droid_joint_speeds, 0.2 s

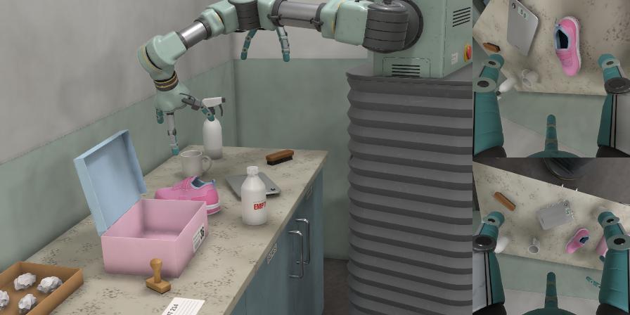R joints 105 6 -85 89 -115 120 135, 450 49 1121, 0 0 -100, 0 100 0, 142, tips 0 -82 147, 71 41 147, -71 41 147. L joints 99 -3 113 81 54 115 -2, 542 363 964, 14 -46 -88, -35 81 -47, 142, tips 0 82 147, 71 -41 147, -71 -41 147. Torso joints 394. Camera -503 1586 1360, 56 -78 -29, -82 -57 -5

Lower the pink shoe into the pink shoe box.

[0.01, 0.00, 0.00, 0.00, 0.00, 0.00, 0.00, 0.00, 0.000, 0.000, 0.000, 0.000, 0.000, 0.000, 0.000, 0.000, 0.000, -0.29, -0.06, 0.23, -0.35, 0.14, -0.20, -0.25, 0.00, 0.000, 0.000, 0.000, 0.000, 0.000, 0.000, 0.000, 0.000, 0.000, -0.002]
